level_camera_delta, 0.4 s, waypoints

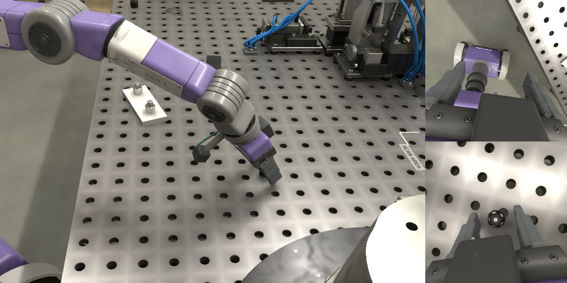R 133 595 706, 43 87 25, 50 0 -87, 56. L -375 372 1191, 0 100 0, 77 0 -63, 94. Camera 616, 3 61 80, 100 -5 0

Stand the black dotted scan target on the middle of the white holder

R500500500500500500460 L500500500
